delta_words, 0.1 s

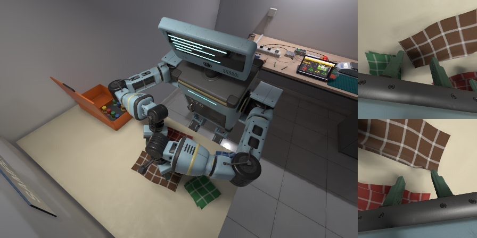R -91 726 463, -13 98 -17, -98 -15 -13, 53. L -25 715 317, 12 99 -4, -45 9 89, 54. Base. Camera 831, 4 74 67, 100 -6 0

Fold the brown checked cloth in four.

R right 10 down 1 near 8 tipnear 2 cw 7 tipright 2 L left 13 down 2 near 2 tipaway 2 ccw 9 B500500500
